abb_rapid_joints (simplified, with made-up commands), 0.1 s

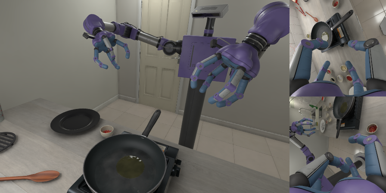R joints 3 106 89 -50 82 -64, 568 -468 1290, 39 69 -61, -67 -23 -70, 3, tips 0 32 129, 60 0 179, 0 55 179, -60 0 179. L joints 76 -15 52 78 -140 87, 768 -37 1256, 17 -50 -85, -98 -16 -10, 94, tips 0 58 179, 55 0 179, 0 -55 179, -55 0 179. Camera 1289 -127 1449, -88 -22 -41, -26 96 5
T_ROB_R: MoveAbsJ [3.0,106.1,89.3,-49.7,82.4,-64.4], v10, fine, tool0;
T_ROB_R: g_MoveTo 3.4;
T_ROB_R: Set_thumb [0.0,32.2,128.7];
T_ROB_R: Set_index [59.9,0.0,178.8];
T_ROB_R: Set_middle [0.0,55.1,179.1];
T_ROB_R: Set_ring [-59.9,0.0,178.8];
T_ROB_L: MoveAbsJ [75.8,-14.5,52.4,78.4,-139.7,86.9], v10, fine, tool0;
T_ROB_L: g_MoveTo 93.6;
T_ROB_L: Set_thumb [0.0,58.0,179.2];
T_ROB_L: Set_index [55.1,0.0,179.1];
T_ROB_L: Set_middle [0.0,-55.1,179.1];
T_ROB_L: Set_ring [-55.1,0.0,179.1];

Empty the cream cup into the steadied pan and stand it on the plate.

T_ROB_R: MoveAbsJ [0.5,100.9,89.9,-42.9,73.5,-53.6], v300, fine, tool0;
T_ROB_R: g_MoveTo 2.4;
T_ROB_R: Set_thumb [0.0,33.1,125.8];
T_ROB_R: Set_index [60.2,0.0,179.0];
T_ROB_R: Set_middle [0.0,55.2,179.2];
T_ROB_R: Set_ring [-60.2,0.0,179.0];
T_ROB_L: MoveAbsJ [72.9,-14.0,54.8,79.8,-135.8,74.6], v150, fine, tool0;
T_ROB_L: g_MoveTo 84.6;
T_ROB_L: Set_thumb [0.0,55.3,178.3];
T_ROB_L: Set_index [49.2,0.0,177.5];
T_ROB_L: Set_middle [0.0,-49.2,177.5];
T_ROB_L: Set_ring [-49.2,0.0,177.5];
